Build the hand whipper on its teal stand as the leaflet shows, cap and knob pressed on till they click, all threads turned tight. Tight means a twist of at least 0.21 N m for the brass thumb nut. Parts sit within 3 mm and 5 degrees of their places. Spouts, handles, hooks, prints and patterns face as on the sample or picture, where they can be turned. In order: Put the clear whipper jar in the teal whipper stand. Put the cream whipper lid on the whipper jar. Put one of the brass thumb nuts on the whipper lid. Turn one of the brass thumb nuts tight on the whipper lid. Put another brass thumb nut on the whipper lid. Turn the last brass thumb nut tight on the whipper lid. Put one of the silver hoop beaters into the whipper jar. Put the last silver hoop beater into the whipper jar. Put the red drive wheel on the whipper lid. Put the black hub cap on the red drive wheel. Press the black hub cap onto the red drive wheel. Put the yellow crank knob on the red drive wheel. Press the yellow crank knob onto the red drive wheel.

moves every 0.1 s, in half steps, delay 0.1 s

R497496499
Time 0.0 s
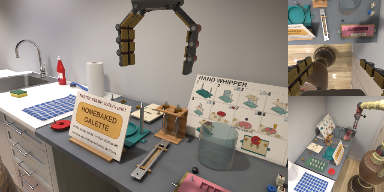C519 R503520350501600500582500443132e408417319

R501498502
R508502509
R522512519
R539526532
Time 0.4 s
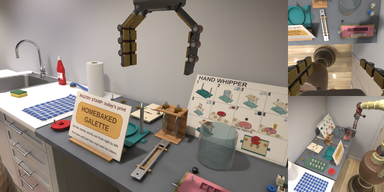C519 R505521351501600500582500443132e411417321

R557544544
R569560555
R578568561
R582570563
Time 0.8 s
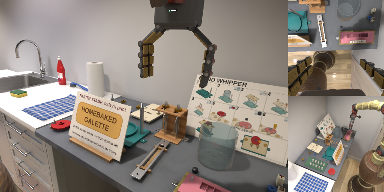C519 R518532362500600500582500443132e428423328

R582570563
R580572564
R580572564
R580572564501500497500
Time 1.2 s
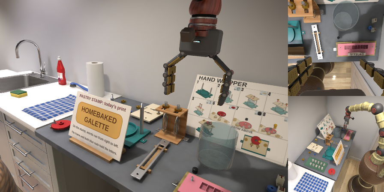C519 R533545373499600500582500443132e443432335

R580572564
R581572566
R582572563
R581572561
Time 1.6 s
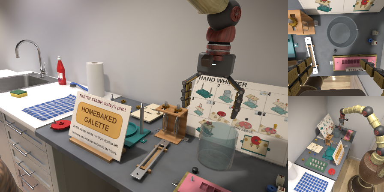C519 R553562388499600499582500443132e465452348

R568566553
R554558543
R534544528
R517530515
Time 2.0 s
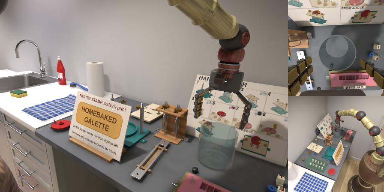C519 R565575397499600499582500443132e476469355

R505514504
R500502500
hold
R497498499500500500500
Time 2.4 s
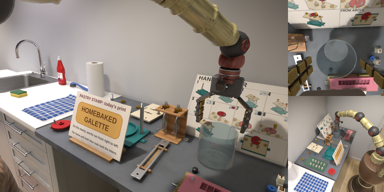C519 R566577398500600500582500443132e477471355

hold
R497496499
hold
hold
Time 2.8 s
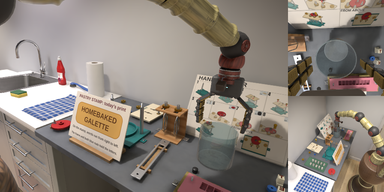C519 R566577398500600500582500443132e477471355

R494494499
R493492497
R493492497
hold
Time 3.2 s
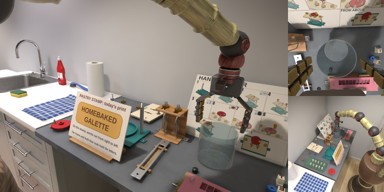C519 R565577398500600500582500443132e476470355

hold
R497494499
hold
R497498499
R498504501
R501514502
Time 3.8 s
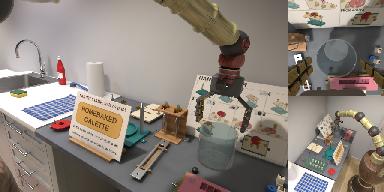C519 R565577398500600500582500443132e477471355

R501526502
R498534501
R496530501
R494522499500498500486
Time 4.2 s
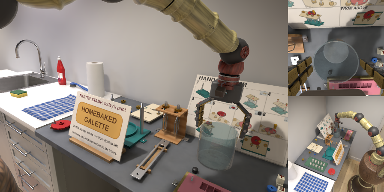C519 R566584399500600500582500443132e478474356

R496516498
R496510498
hold
hold
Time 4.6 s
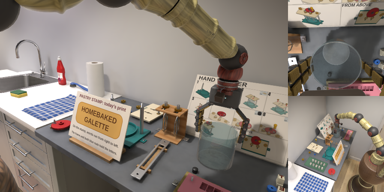C519 R566587398500600500582500443126e479476356

hold
R497486499
R494472499
R489446502501500497490
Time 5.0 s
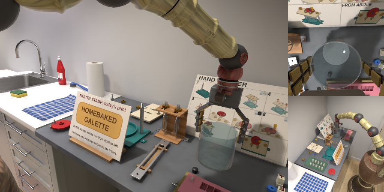C519 R566585398499600500582500443126e478475356

R481424504
R464400508500498500500
R450386512
R438382518500494500500
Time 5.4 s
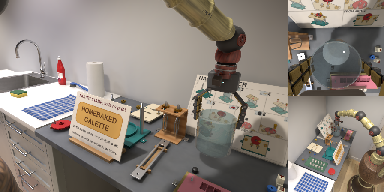C519 R560568400500600500583500444126e471463355

R428386522500492500500
R419394526499486503500
R412402534499482503500
R403414542499478503500
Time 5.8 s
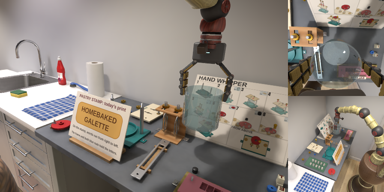C519 R545547405501600500588500452126e458448353

R395426548498474501500
R388436552498470501500
R385446555501468502500
R383456556501466502500
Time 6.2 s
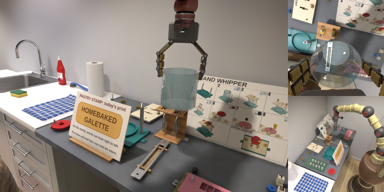C519 R524535415501600500595499470126e443437354

R383468559499466503500
R382480561499466503500
R381492564499466503500
R381508564501466502500
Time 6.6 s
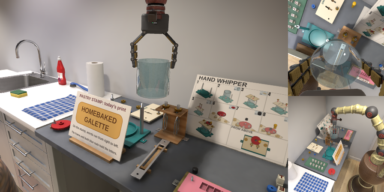C519 R501531427501600500600499493126e430431355

R386522563501468502500
R393542559501470502500
R406562554501474502500
R429586541499482503500
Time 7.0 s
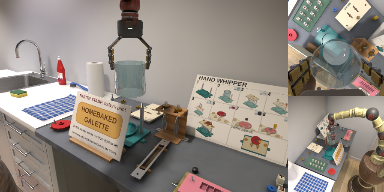C519 R479539440501600500599499514126e423431360

R456604528501490502500
R482620512
R497620502501500502500
R502608496
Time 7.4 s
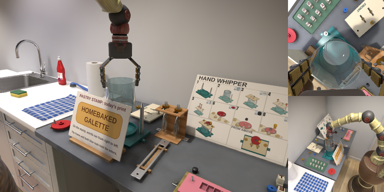C519 R473559444500600500598500518126e424436366

R502586496
R501558494502502499500
R498534494
R499512496
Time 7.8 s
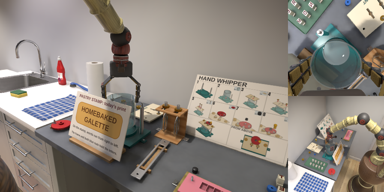C519 R474576444500600500599500517126e428444373

hold
hold
hold
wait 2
R505496497
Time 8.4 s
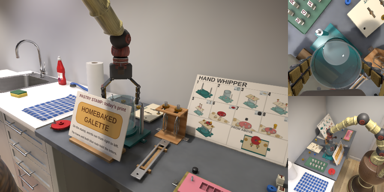C519 R474577444500600500599500517126e428444373

hold
hold
R502496496
hold
hold
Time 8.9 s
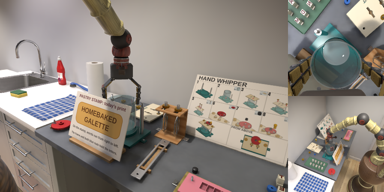C519 R475577444500600500599500517126e429445374

R499502498
R497508499
R496514498
R498514497
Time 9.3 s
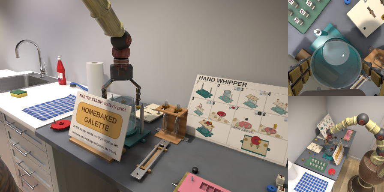C519 R474579444500600500599500517126e429446374

R499516496
R501514497
R501512497
R501508497
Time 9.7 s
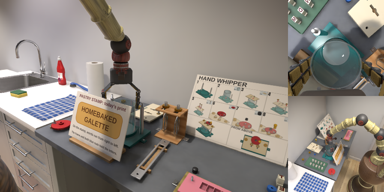C519 R474583444500600500599500517126e430447376

R501504497
hold
hold
R501498497500500500510
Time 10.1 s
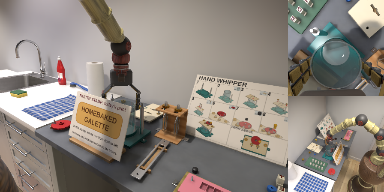C519 R474584444500600500599500517126e430448376

hold
hold
hold
hold
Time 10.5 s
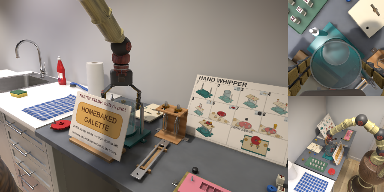C519 R474584444500600500599500517132e430448376

hold
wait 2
R501486497
R501470497
R501444497
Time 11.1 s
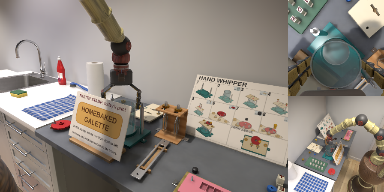C519 R474582444500600500599500517132e430447375

R501424497
R501412497
R501414497
R501432497
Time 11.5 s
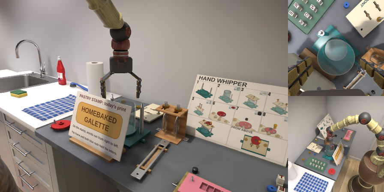C519 R474566444500600500599500517132e426440370

R502456499
R501480497
hold
hold
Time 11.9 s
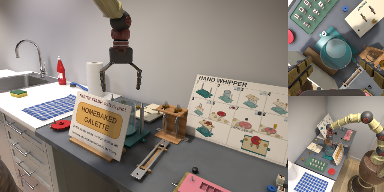C519 R474561444500600500599500517132e425438368

hold
B504501500
B510502500
B517503500
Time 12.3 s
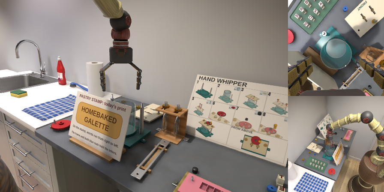C519 R474560445500600500599500517132e426438370

B523504500
B529505500
B534506500
B536507500
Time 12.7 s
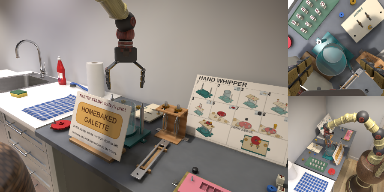C519 R479561454500600500599500517132e429439377

B537507500
B536507500
B533506500
B529506500
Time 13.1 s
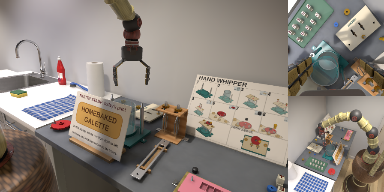C519 R485561469500600500599500517132e436438393

B524505500
B518503500
B510501500
hold
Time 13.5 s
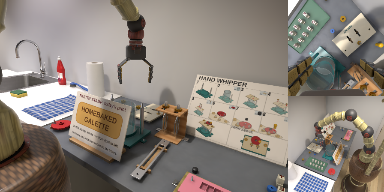C519 R488561476500600500599500517132e439438399

hold
hold
hold
hold
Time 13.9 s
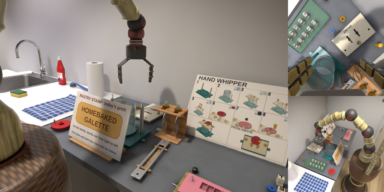C519 R488560476500600500599500517132e439438400

hold
hold
hold
R503490498500504500500
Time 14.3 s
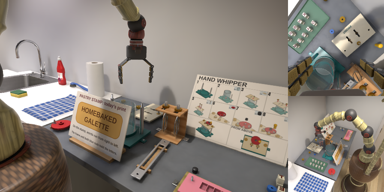C519 R488561476500600500599500517132e439438400

R511486502500508500460
R530490509500520500460
R545504513500534500460
R561528519500546500500
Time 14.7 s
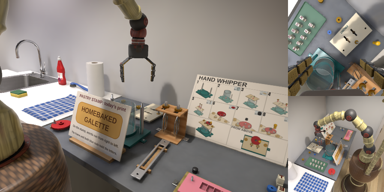C519 R493560478500600500600500503132e442440402

R569552523502552499500
R573572525502556499460
R573580525501558497460
R571580522501556497460
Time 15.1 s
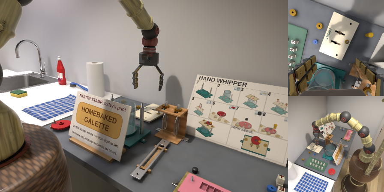C519 R508573484499600499594501466105e453453410

R565576521502552496460
R552566515503542498460
R537554511502530499460
R521538505502516499460
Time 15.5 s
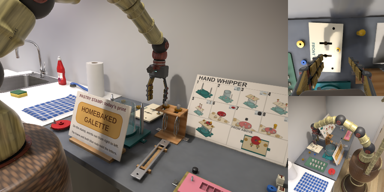C519 R519587488499600499579500439068e462466417

R508524502501508497460
R502510499
R499500498502500499500
hold
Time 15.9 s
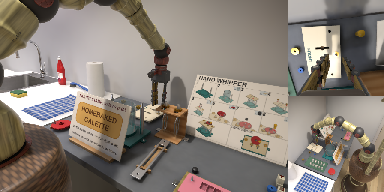C519 R520591488500600500577500436037e463468418

hold
hold
R502506499
R503516501
R503528501
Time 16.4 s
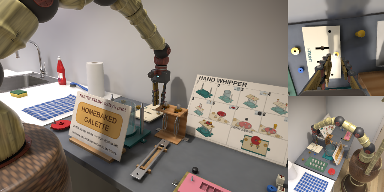C519 R520592488500600500577500437028e463469418

R502534499
R501532497
R499526496502502499478
R498518497
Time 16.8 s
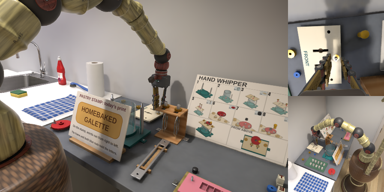C519 R521599489500600500577500437028e465473420

R498512497500500500500
R499506498
hold
hold
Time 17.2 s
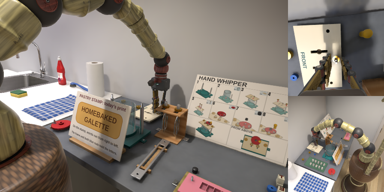C519 R521602489500600500577500436023e465475420

hold
hold
hold
hold
